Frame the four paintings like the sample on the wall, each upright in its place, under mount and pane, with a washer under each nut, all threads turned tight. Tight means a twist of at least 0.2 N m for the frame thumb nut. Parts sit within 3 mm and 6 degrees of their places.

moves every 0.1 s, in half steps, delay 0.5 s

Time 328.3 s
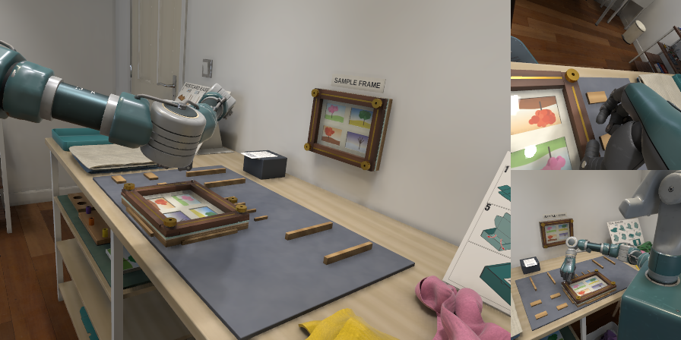C516 R453575490500600500401500515013t517526606i518564606m506544574r490540565l479539559e466532411

R552500515502562499500e504496476
R550502516502562499500e503496479
R550504516500562500500
R550508516500562500500
R542528513500552500500
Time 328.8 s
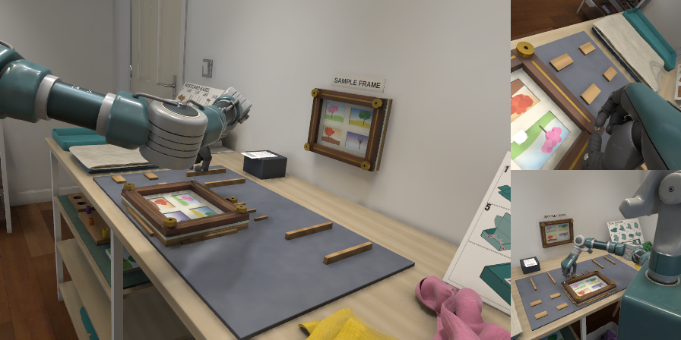C516 R467576495500600499424500565006t518532605i518561607m506544574r491540565l479539559e468530404

R528556509500536500500
R513568505500520500500
R503558501
R497536499501502497500
hold
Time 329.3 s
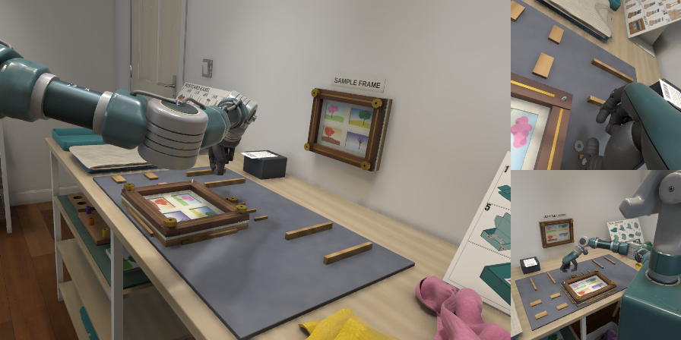C516 R481577499500600500470500595011t518528607i517566608m506544574r490540566l478539560e469529399

hold
hold
hold
R497502499
R496504500
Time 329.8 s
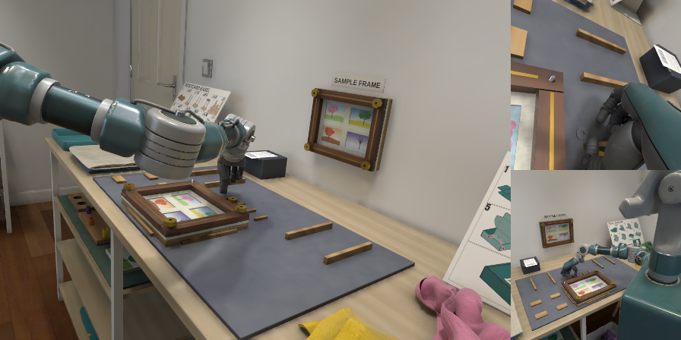C516 R485590500500600500487500599011t518528607i517566608m506544574r490540566l478539560e468534399

R491508500
R491508500
R491508500
R494506501
R494508501
R494508501
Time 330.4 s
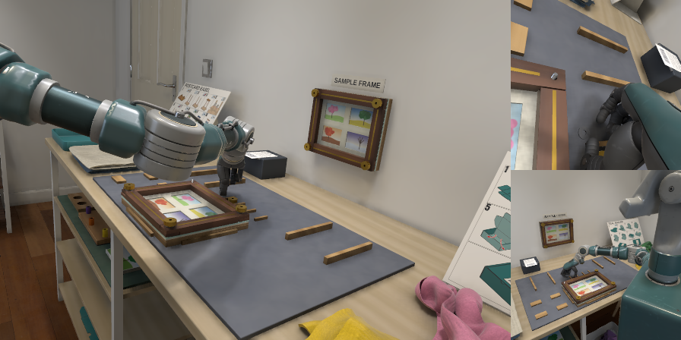C516 R485591500500600500487500599011t518528607i517566608m506544574r490540566l478539560e468534399

R493508499
R495508498
R497508499
R497508499
R497508499
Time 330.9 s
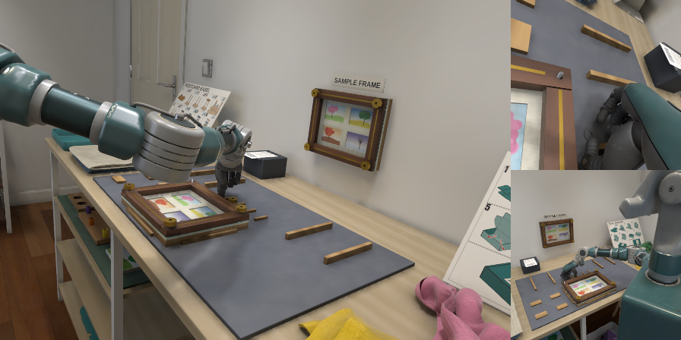C516 R484594500500600500487500599011t518528607i517566608m506544574r490540566l478539560e467535399

R497508499
R497498499
hold
Rt499500500
hold
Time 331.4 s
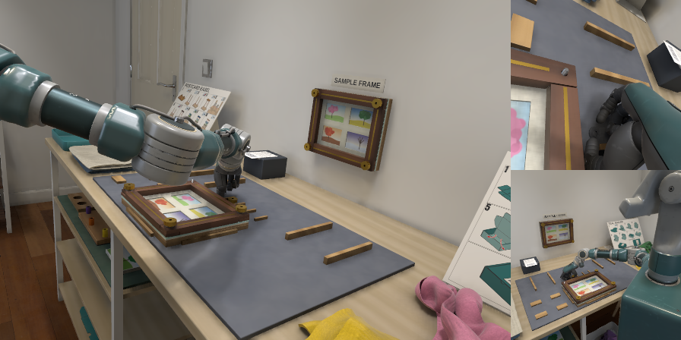C516 R483596500500600500487500599011t518528607i517566608m506544574r490540566l478539560e467536399

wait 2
Rt500502500i500498500
Rt501505500i501495500
R497500499
Ri500495500
R497500499i500495500
Rt500502500
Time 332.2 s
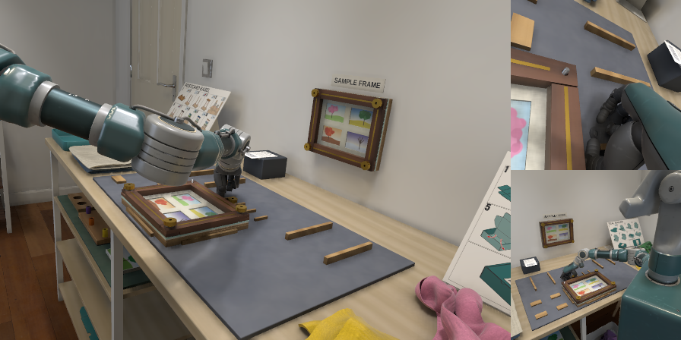C516 R483596500500600500487500599011t517528606i517566608m506544574r490540566l478539560e467536399

R497502499t500499499i500499499
Rt500502498i501497498m500500497r500500498l501500497
Rr500500497
Rt500503499i500496499m500500497r500500497
Ri500496499m500500497r500500497l501500497
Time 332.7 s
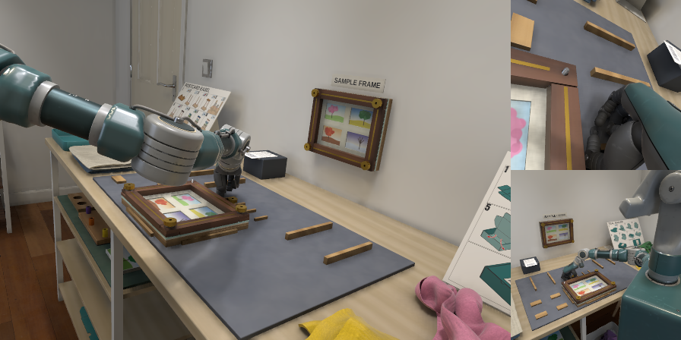C516 R483596500500600500487500599004t518532607i518560608m506543574r490540566l478539560e467536399

Rm500500497r500500497
Rm500500497l500500498
Rm500500497r500501497l500501498
R499494498
R499488498m500501497
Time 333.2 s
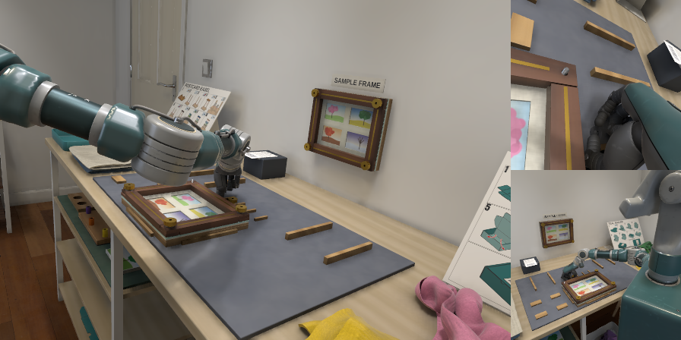C516 R483596500500600500487500599004t518532606i518560608m506544571r490540563l479539557e467536399

R497476499t500503498r500501499l500501499
R495464498
R496444497
R496428500500498500500
R486428502500486500500
